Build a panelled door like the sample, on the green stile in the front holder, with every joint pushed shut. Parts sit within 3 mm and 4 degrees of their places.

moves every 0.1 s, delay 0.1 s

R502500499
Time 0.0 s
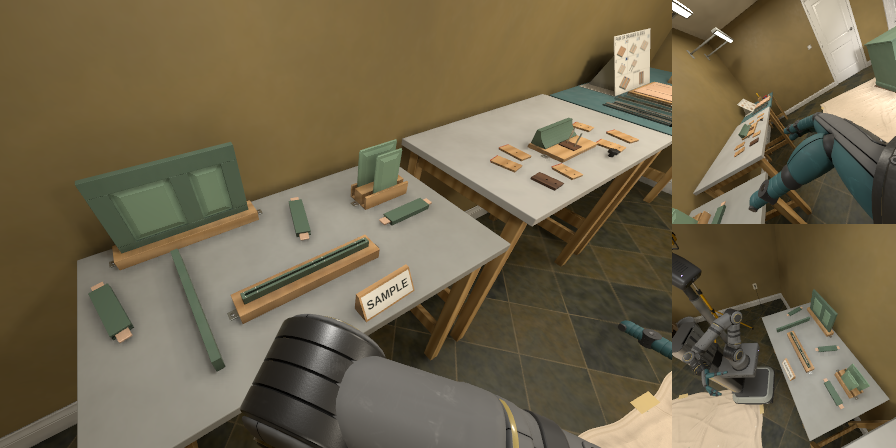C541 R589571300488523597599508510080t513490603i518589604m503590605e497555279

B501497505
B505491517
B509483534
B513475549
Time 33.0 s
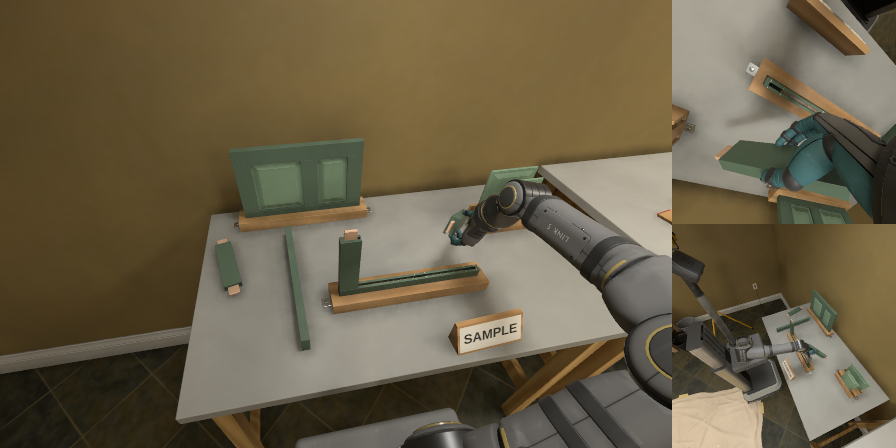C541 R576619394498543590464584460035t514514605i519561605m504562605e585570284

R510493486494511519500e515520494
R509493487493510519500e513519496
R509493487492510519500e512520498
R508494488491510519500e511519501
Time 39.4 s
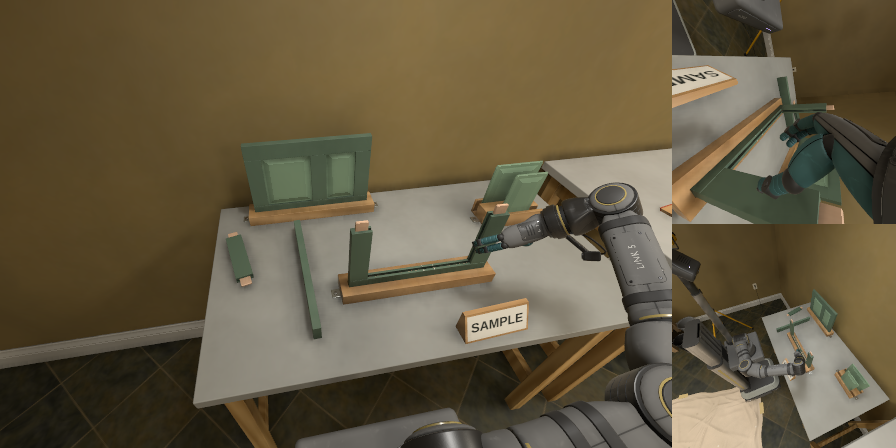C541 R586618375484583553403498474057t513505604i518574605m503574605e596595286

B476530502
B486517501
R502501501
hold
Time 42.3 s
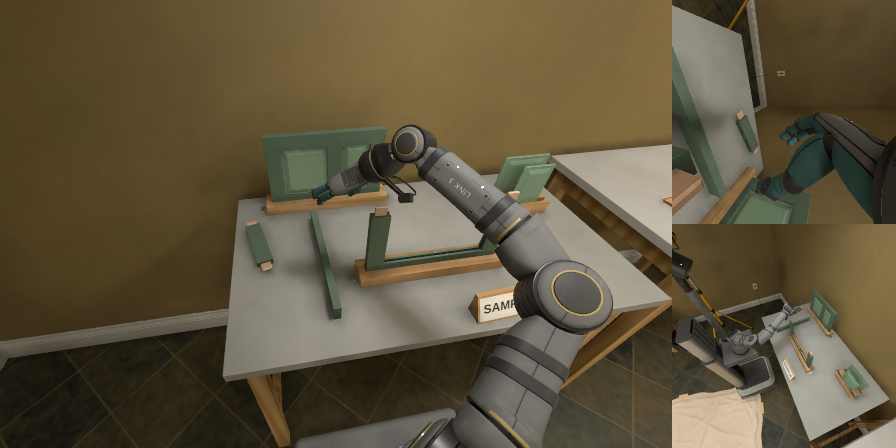C541 R494601397478580557406499465061t513502604i518576605m503576605e570582320

R443527519502498501500
R445530518
R446533518502499501500
R448536517502499500500
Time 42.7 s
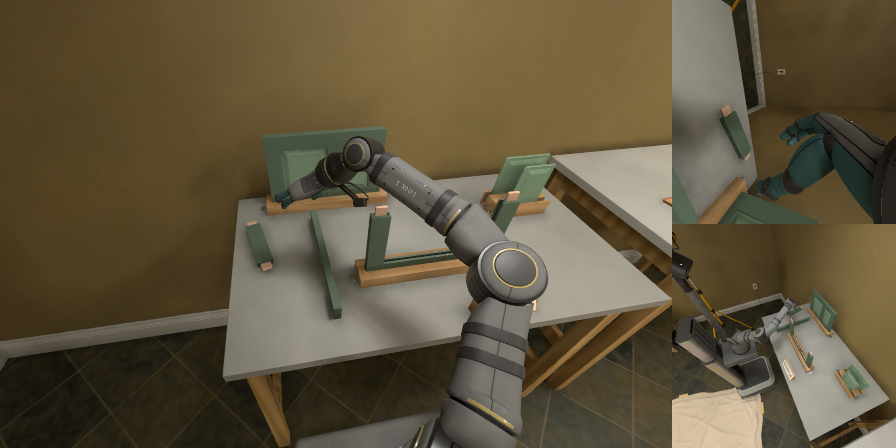C541 R473610404476579557407499463061t513502604i518576605m503576605e556586330

R450540517503499500500
R453544516503498500500
R457547515
R463551513
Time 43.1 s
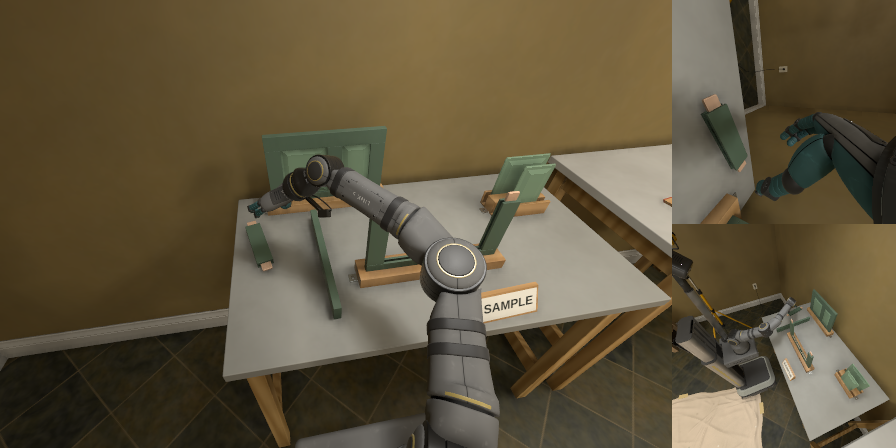C541 R455624410475577558408500461061t513502604i518576605m503576605e540594336

R470552510
R480546507501500500500
R490536503
R497522501
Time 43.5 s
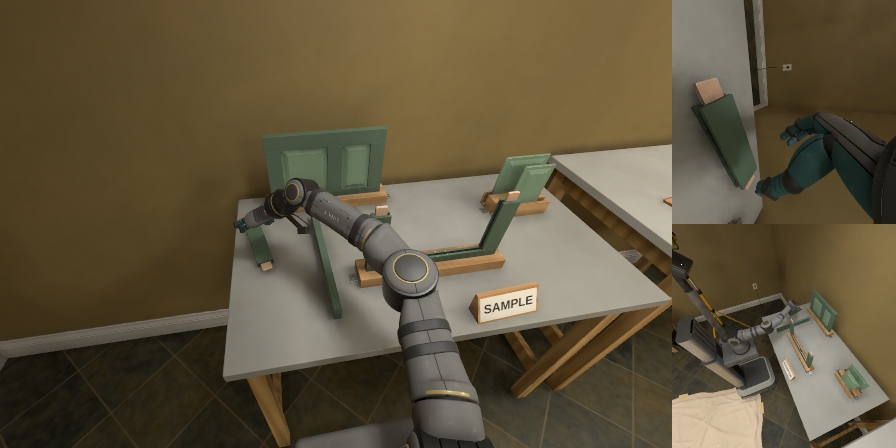C541 R444641414475577559408500461061t513502604i518576605m503576605e530603337

hold
hold
hold
hold
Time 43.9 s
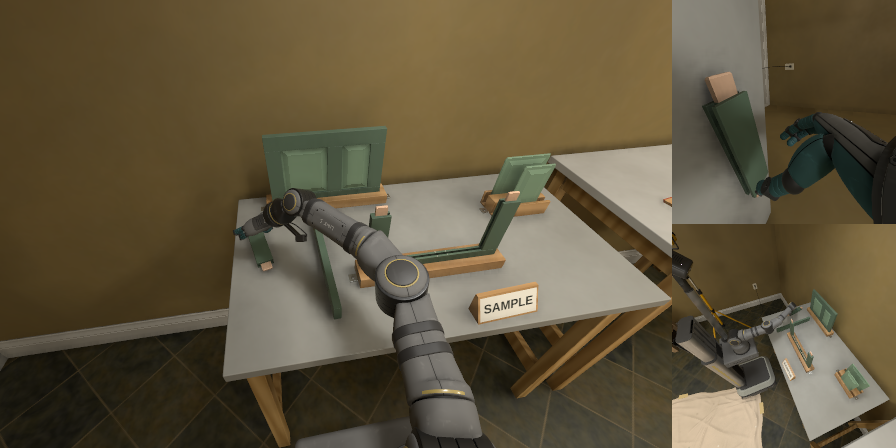C541 R444645414475577559408500461061t513502604i518576605m503576605e529605337

hold
hold
R502498498
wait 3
R502508498t500501500
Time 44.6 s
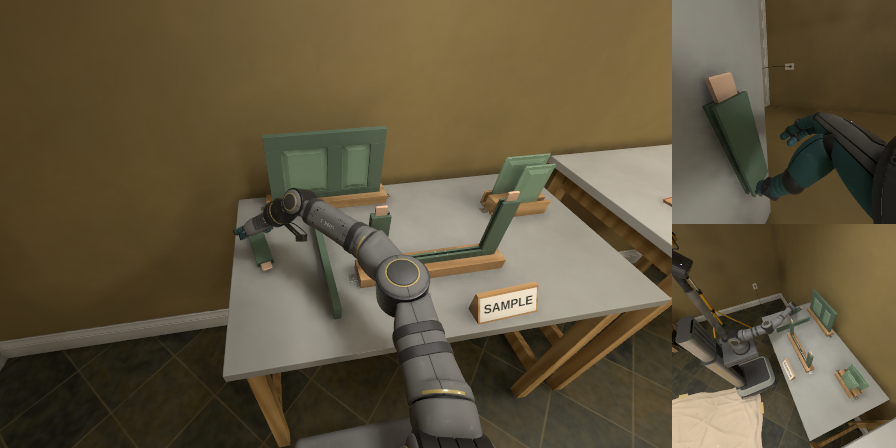C541 R444645414475577559408500461061t513502604i518576605m503576605e529604337

R503517498i499499500
R503524498t500506500i499496500m500498500
R502524499t500502500i500498500
R502521499
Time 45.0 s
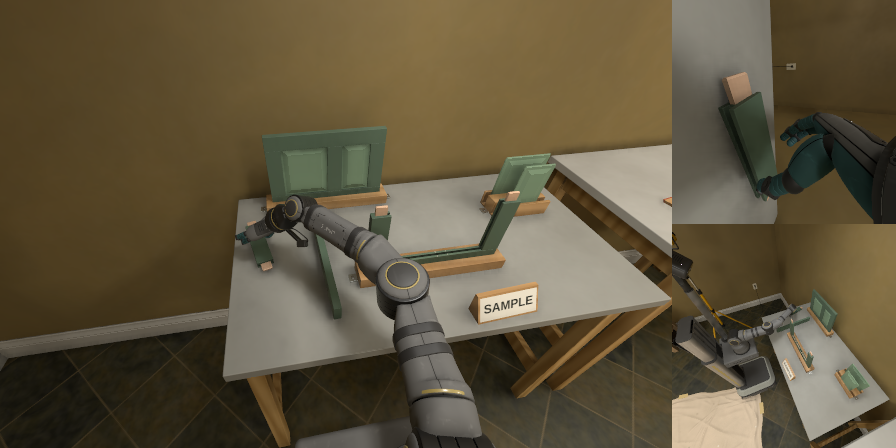C541 R444652414475577559408500461056t513505604i517573605m503575605e530608338

R501516498
R501510498
R501504498
hold
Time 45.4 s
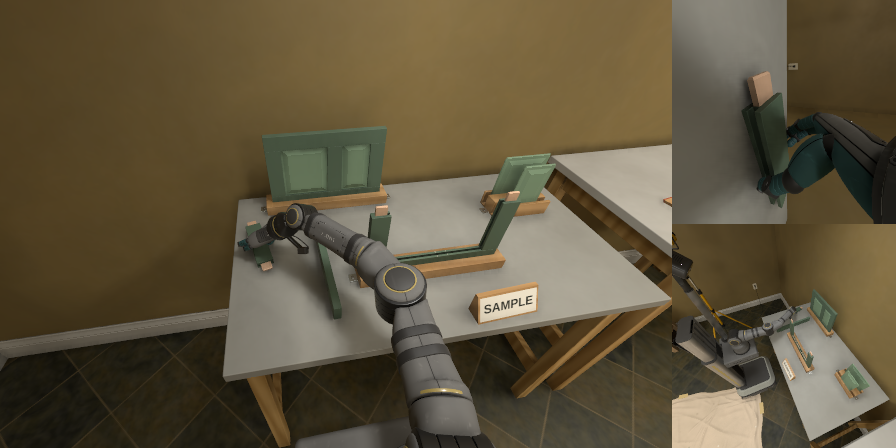C541 R444656414475577559408500461057t513505604i518573605m503574605e529610337

Rt500503500i500497500m500497500
Rt500506500i500495500m500495500
Ri500495500m500495500
Rt500505500i500495500m500495500
Rt500505500i500495500m500495500
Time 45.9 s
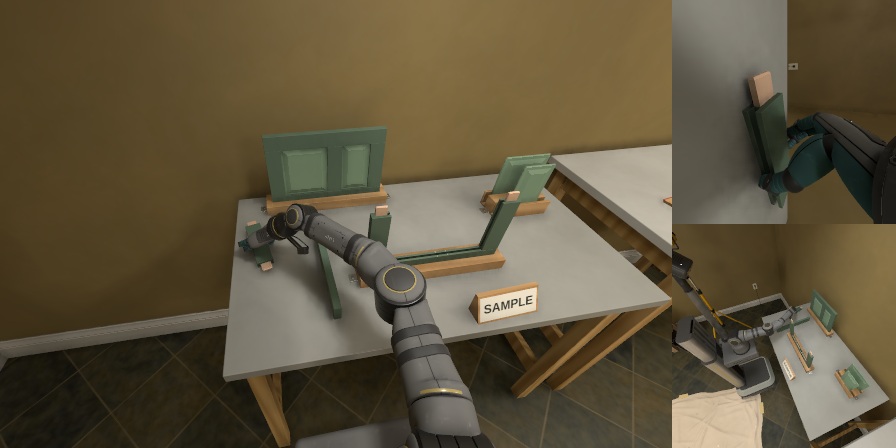C541 R444656414475577559408500461047t513510604i518569605m503570605e529610338

Ri500495500m500495500
Rt499500500i500495500m500495500
Rt500507500m500498500
Rt501523496i500487498m500494499
